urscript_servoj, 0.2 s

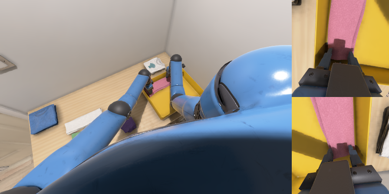R joints 29 22 73 0 -96 -124, 510 -458 41, 0 0 -100, 100 9 0, 52. L joints -46 47 30 7 -69 -40, 493 -249 40, 2 -17 -98, -100 -10 0, 52. Torso joints 706. Base. Camera 87 -27 831, 40 -19 -89, -43 -90 0
servoj([0.5149, 0.3919, 1.2822, 0.0011, -1.6696, -2.1708]) # right
rq_move(115) # right
servoj([-0.8056, 0.8151, 0.5290, 0.1160, -1.2090, -0.7033]) # left
rq_move(114) # left
set_torso([0.706])
set_base([0.000, 0.000, 0.0000])

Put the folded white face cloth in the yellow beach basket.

servoj([0.5194, 0.3831, 1.3521, 0.0106, -1.7222, -2.1738]) # right
servoj([-0.8101, 0.7672, 0.6804, 0.1001, -1.3058, -0.6855]) # left
rq_move(122) # left
set_base([0.000, 0.000, -0.0002])
